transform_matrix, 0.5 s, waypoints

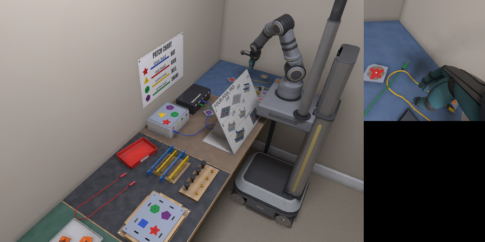R 369 -193 114, 5 23 -97, 12 -97 -23, 21, tips 13 23 105, 20 56 106, 5 56 105. Base. Camera -152 1495 1093, 41 -65 -64, -85 -53 -1
matrix: 0.992 0.118 0.047 0.369 0.105 -0.967 0.233 -0.193 0.073 -0.226 -0.971 0.114; gripper: 0.021; thumb: 0.013 0.023 0.105; index: 0.020 0.056 0.106; middle: 0.005 0.056 0.105
base: 0.000 0.000 0.000

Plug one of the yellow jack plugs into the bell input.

matrix: 0.978 0.210 0.011 0.223 0.208 -0.972 0.107 -0.302 0.033 -0.102 -0.994 0.097; thumb: 0.012 0.022 0.105; index: 0.019 0.056 0.106; middle: 0.005 0.055 0.105
